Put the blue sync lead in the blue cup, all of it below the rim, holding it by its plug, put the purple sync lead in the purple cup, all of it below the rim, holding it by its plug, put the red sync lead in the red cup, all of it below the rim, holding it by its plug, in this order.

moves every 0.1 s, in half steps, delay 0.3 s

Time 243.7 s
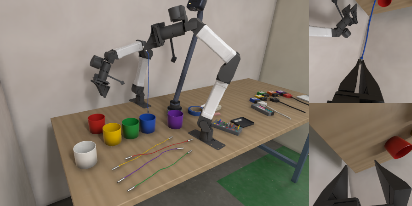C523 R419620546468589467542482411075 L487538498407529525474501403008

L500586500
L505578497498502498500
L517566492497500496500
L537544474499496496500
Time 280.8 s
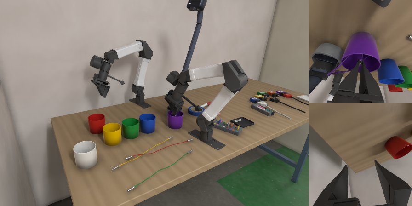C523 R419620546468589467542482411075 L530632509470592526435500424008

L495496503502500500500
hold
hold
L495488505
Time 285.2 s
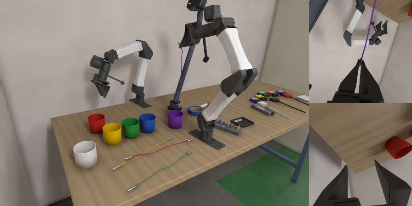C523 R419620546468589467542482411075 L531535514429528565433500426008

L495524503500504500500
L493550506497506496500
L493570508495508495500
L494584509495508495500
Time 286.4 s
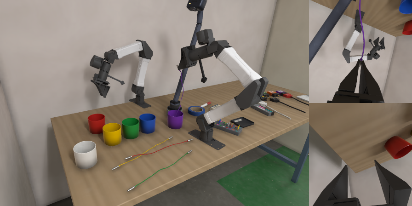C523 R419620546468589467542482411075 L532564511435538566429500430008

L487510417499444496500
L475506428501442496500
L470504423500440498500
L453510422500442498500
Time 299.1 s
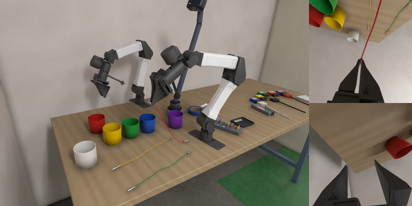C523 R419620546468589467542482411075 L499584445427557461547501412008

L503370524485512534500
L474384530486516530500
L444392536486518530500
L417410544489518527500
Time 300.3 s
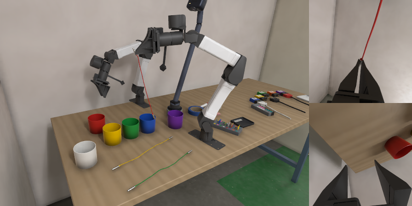C523 R419620546468589467542482411075 L475537467402509482518500402008

L382490561499520513500
L386496559498518511500
L389494556500518508500
L401496553500518508500
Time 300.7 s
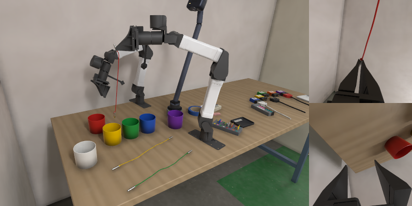C523 R419620546468589467542482411075 L453534477400501493507501400008

L414498548500516508500
L435498540499512506500
L451498531499508506500
L462498522499506504500
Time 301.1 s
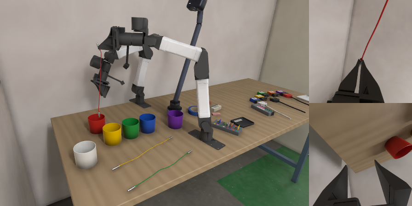C523 R419620546468589467542482411075 L434535486400498503497500400008

L465498519499506504500
L475498515
hold
hold
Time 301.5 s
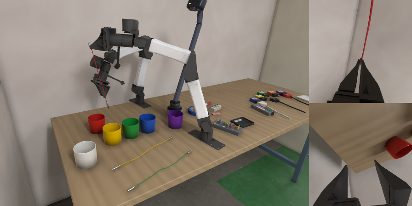C523 R419620546468589467542482411075 L422535492401494510490500400008

hold
hold
hold
hold
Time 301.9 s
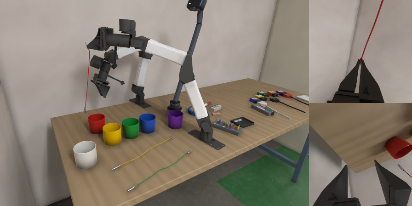C523 R419620546468589467542482411075 L419535493401493511489500401008

hold
hold
hold
hold
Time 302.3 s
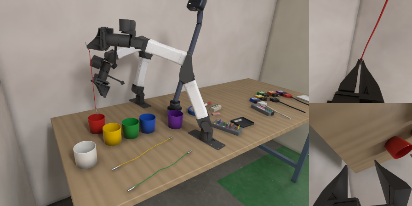C523 R419620546468589467542482411075 L419535493401493511489500401008

hold
hold
hold
hold
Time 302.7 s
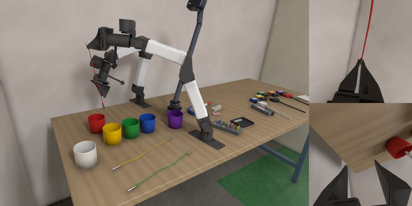C523 R419620546468589467542482411075 L419535493401493511489500401008

hold
hold
hold
hold
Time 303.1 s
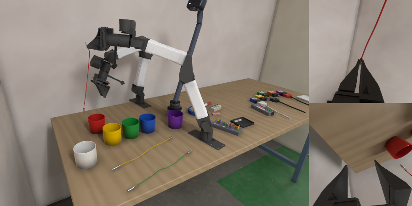C523 R419620546468589467542482411075 L419535493401493511489500401008

hold
hold
hold
hold
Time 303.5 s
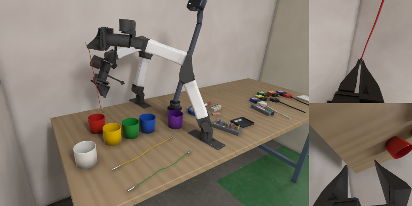C523 R419620546468589467542482411075 L419535493401493511489500401008

hold
hold
hold
hold
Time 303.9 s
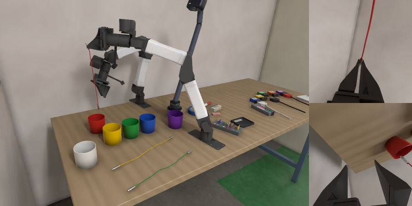C523 R419620546468589467542482411075 L419535493401493511489500401008

hold
hold
hold
hold
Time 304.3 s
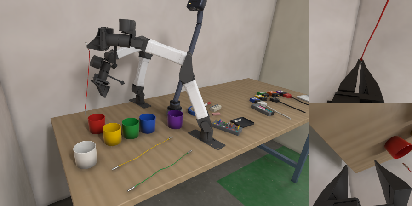C523 R419620546468589467542482411075 L419535493401493511489500401008

hold
hold
hold
hold
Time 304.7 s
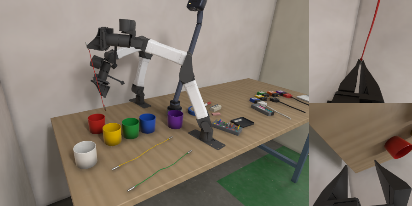C523 R419620546468589467542482411075 L419535493401493511489500401008

hold
hold
hold
hold
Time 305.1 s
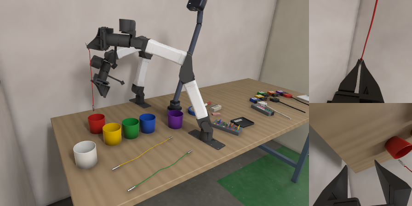C523 R419620546468589467542482411075 L419535493401493511489500401008

hold
hold
hold
hold
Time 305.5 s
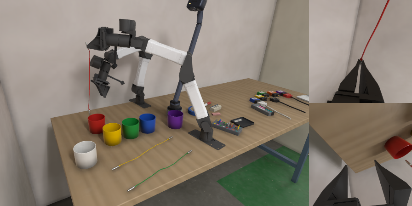C523 R419620546468589467542482411075 L419535493401493511489500401008

hold
hold
hold
hold
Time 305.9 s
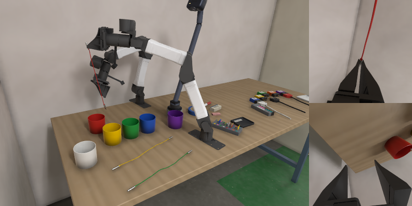C523 R419620546468589467542482411075 L419535493401493511489500401008

hold
hold
hold
hold
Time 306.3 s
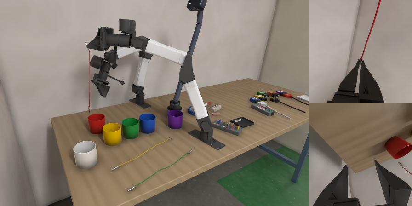C523 R419620546468589467542482411075 L419535493401493511489500401008

hold
hold
hold
hold
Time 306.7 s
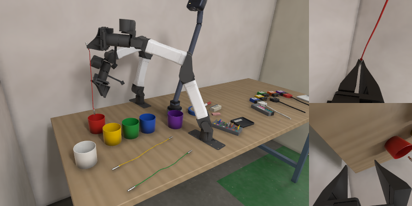C523 R419620546468589467542482411075 L419535493401493511489500401008

hold
hold
hold
hold
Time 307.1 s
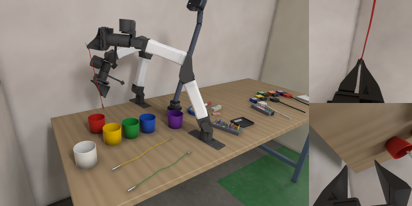C523 R419620546468589467542482411075 L419535493401493511489500401008

hold
hold
hold
hold
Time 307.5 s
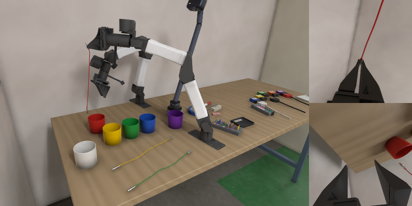C523 R419620546468589467542482411075 L419535493401493511489500401008

hold
hold
hold
hold
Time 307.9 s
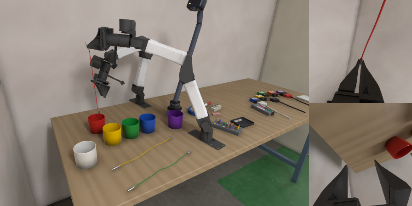C523 R419620546468589467542482411075 L419535494401493511489500401008

hold
hold
hold
hold
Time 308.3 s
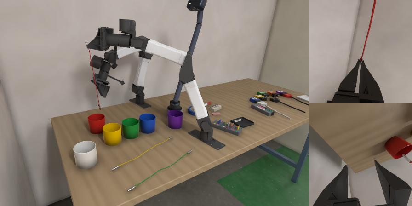C523 R419620546468589467542482411075 L419535494401493511489500401008

hold
hold
hold
hold
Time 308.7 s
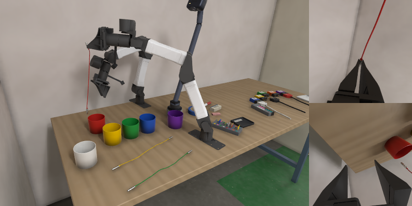C523 R419620546468589467542482411075 L419535494401493511489500401008

hold
hold
hold
hold
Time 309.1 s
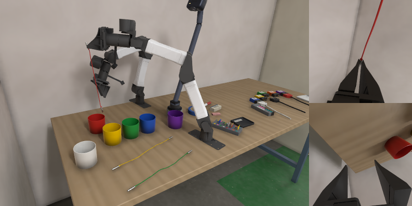C523 R419620546468589467542482411075 L419535494401493511489500401008

hold
hold
hold
hold
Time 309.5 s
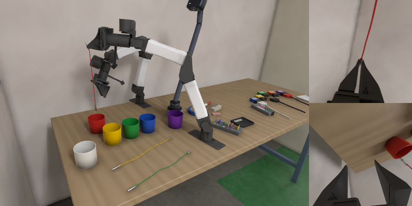C523 R419620546468589467542482411075 L419535494401493511489500401008

hold
hold
hold
hold
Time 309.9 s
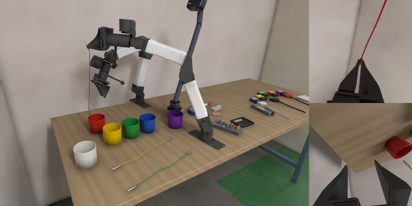C523 R419620546468589467542482411075 L419535494401493511489500401008

hold
hold
hold
hold
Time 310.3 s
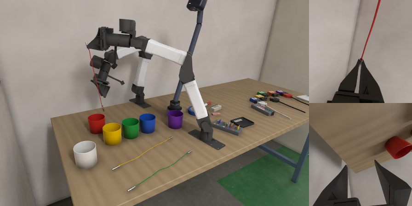C523 R419620546468589467542482411075 L419535494401493511489500401008

hold
hold
hold
hold
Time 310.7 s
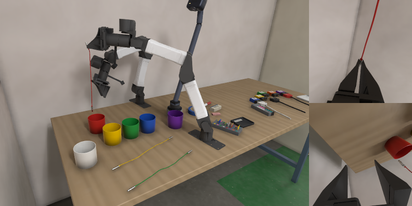C523 R419620546468589467542482411075 L419535494401493511489500401008

hold
hold
hold
hold
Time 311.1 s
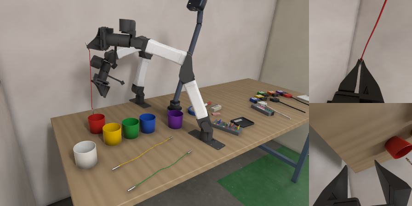C523 R419620546468589467542482411075 L419535494401493511489500401008

hold
hold
hold
hold
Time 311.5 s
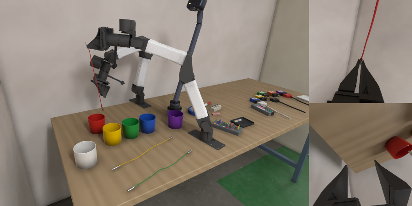C523 R419620546468589467542482411075 L419535494401493511489500401008

hold
hold
hold
hold
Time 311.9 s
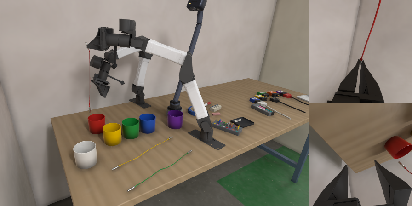C523 R419620546468589467542482411075 L419535494401493511489500401008

hold
hold
hold
hold
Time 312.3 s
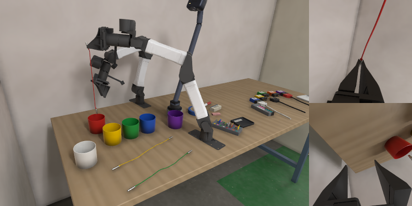C523 R419620546468589467542482411075 L419535494401493511489500401008

hold
hold
hold
hold
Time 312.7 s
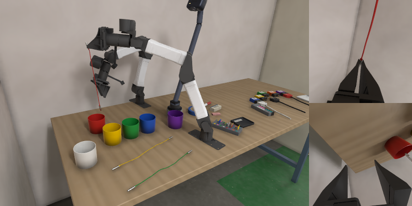C523 R419620546468589467542482411075 L419535494401493511489500401008

hold
hold
hold
hold
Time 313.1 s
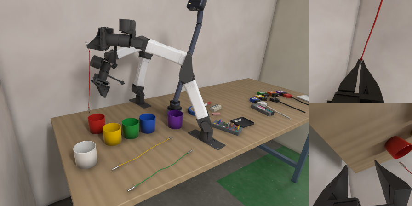C523 R419620546468589467542482411075 L419535494401493511489500401008

hold
hold
hold
hold
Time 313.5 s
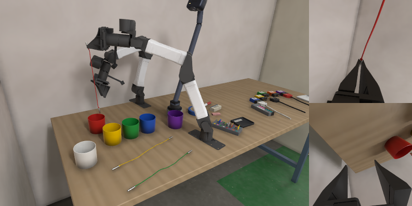C523 R419620546468589467542482411075 L419535494401493511489500401008

hold
hold
hold
hold
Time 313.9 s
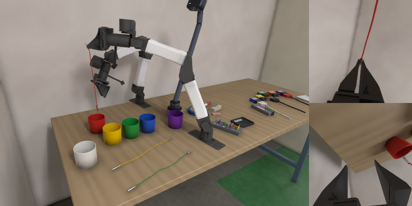C523 R419620546468589467542482411075 L419535494401493511489500401008

hold
hold
hold
hold
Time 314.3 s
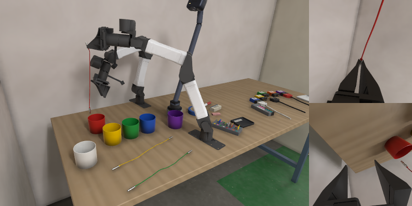C523 R419620546468589467542482411075 L419535494401493511489500401008

hold
hold
hold
hold
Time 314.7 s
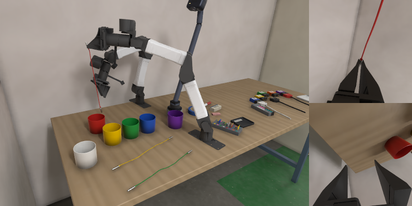C523 R419620546468589467542482411075 L419535494401493511489500401008

hold
hold
hold
hold
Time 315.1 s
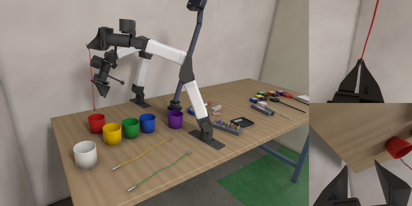C523 R419620546468589467542482411075 L419535494401493511489500401008

hold
hold
hold
hold
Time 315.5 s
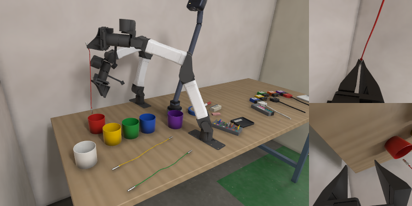C523 R419620546468589467542482411075 L419535494401493511489500401008

hold
hold
hold
hold
